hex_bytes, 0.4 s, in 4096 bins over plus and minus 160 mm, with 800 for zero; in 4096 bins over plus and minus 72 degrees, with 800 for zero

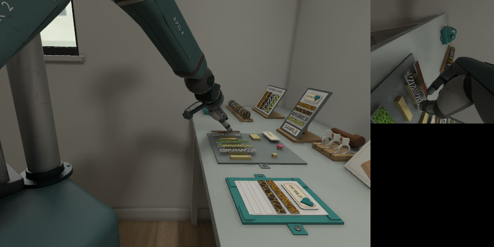R 150 208 685, 62 79 6, -2 -6 100, 6, tips 15 32 124, 16 62 126, 6 44 74. Base. Camera 1107, 1 28 96, 100 -2 0

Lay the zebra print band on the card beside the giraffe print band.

8108268047F47F17ECF06800800800800800800800800800800800800
